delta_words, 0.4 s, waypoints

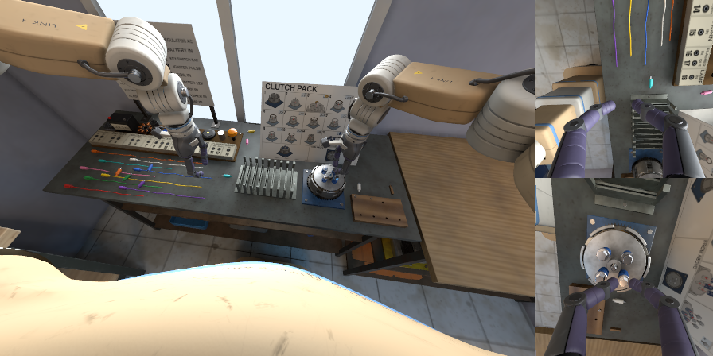R 242 502 362, 0 100 0, 2 0 100, 13, tips 0 -16 146, 0 14 147. L -196 435 316, 0 100 0, 14 0 99, 23, tips 0 20 146, 0 -20 147. Base. Head 8 57. Camera 1427, 0 84 54, 100 0 0

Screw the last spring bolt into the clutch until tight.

R left 1 up 3 ccw 16 open 1t500500500i500501500 L right 1 tipaway 0t500500500i500500500 B500500500
